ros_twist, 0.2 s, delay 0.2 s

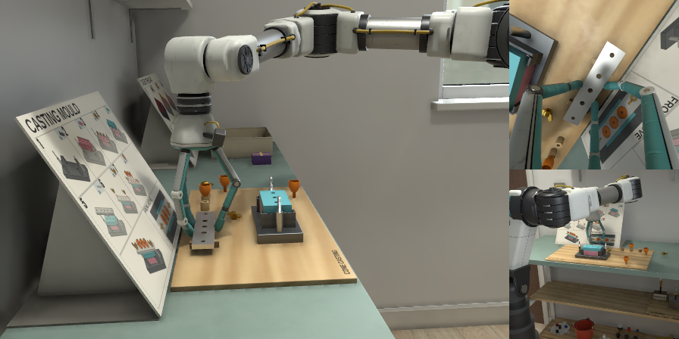R 638 -39 31, 0 0 -100, 99 13 0, 42, tips 0 -30 199, 21 14 199, -21 14 199. Base. Camera 473 851 334, 7 -97 -22, -100 -7 -2

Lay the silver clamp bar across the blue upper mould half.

twist: {linear: {x: -0.038, y: -0.016, z: 0.132}, angular: {x: 0.00, y: 0.00, z: 0.00}}
gripper: {position: 0.027}
thumb: {thumb_x: 0.000, thumb_y: 0.000, thumb_z: 0.000}
index: {index_x: 0.000, index_y: 0.000, index_z: 0.000}
middle: {middle_x: 0.000, middle_y: 0.000, middle_z: 0.000}
cmd_vel: {linear: {x: 0.000, y: 0.000}, angular: {z: 0.00}}
